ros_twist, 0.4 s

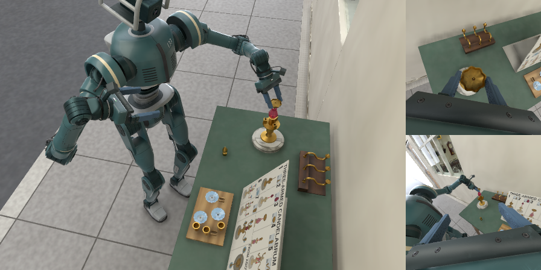R 369 -258 566, 17 91 -37, 98 -21 -6, 110. L 506 303 260, 55 -4 -83, -8 -100 0, 53. Base. Camera 1006 -660 1254, -46 47 -76, 73 69 -2

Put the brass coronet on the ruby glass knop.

right_twist: {linear: {x: 0.000, y: 0.000, z: 0.000}, angular: {x: 0.00, y: 0.00, z: 0.00}}
right_gripper: {position: 0.110}
left_twist: {linear: {x: 0.000, y: 0.000, z: -0.022}, angular: {x: 0.00, y: 0.00, z: 0.00}}
left_gripper: {position: 0.044}
cmd_vel: {linear: {x: 0.000, y: 0.000}, angular: {z: 0.000}}
